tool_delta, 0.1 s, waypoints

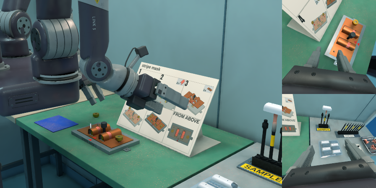R 74 294 857, 79 53 31, 55 -39 -74, 94. L -187 474 1454, 50 82 -29, -51 1 -86, 50. Base. Camera 595, 0 29 96, 100 0 0

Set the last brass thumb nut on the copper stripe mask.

R500500500500500500500 L468481489504498495500 B500500500
